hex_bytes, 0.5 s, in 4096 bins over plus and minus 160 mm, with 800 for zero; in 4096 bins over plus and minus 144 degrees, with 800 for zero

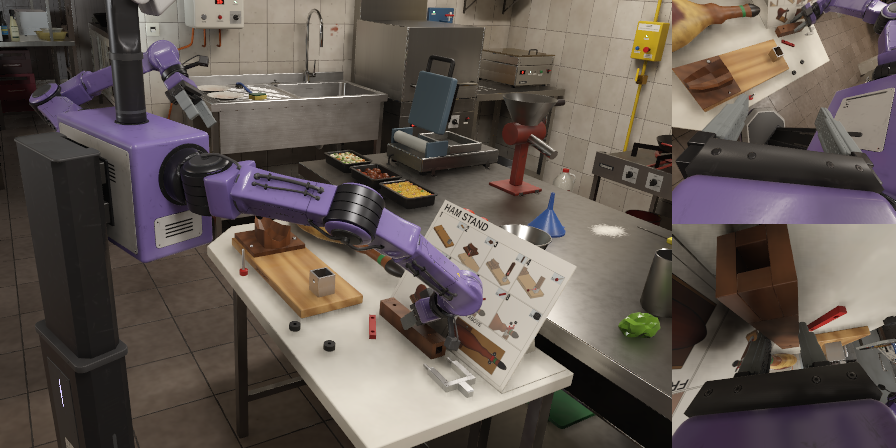R 218 729 1201, -33 71 62, -88 0 -47, 39. L -340 349 1554, 57 68 -46, -24 -40 -89, 94. Base. Camera 774, 2 38 93, 100 -4 0

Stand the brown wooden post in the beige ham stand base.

4658206347FC88475DB00800800800800800800000800800800
